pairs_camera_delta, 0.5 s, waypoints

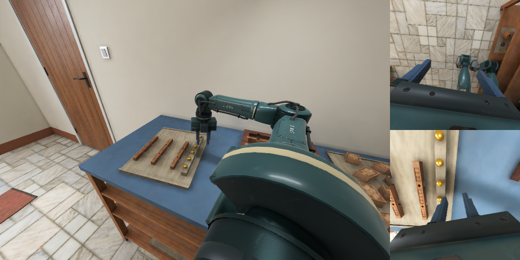R 38 56 653, 0 87 49, 100 -2 2, 36. L -379 366 4, -1 87 50, 54 -41 73, 110. Base. Head -57 30. Camera 468, 0 -87 -50

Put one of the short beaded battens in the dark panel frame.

R: position x=-111 y=+19 z=+12 rotation rx=+0.1 ry=+16.2 rz=+9.1 | L: position x=+0 y=+0 z=+0 | head pan=+0.2 tilt=-0.1
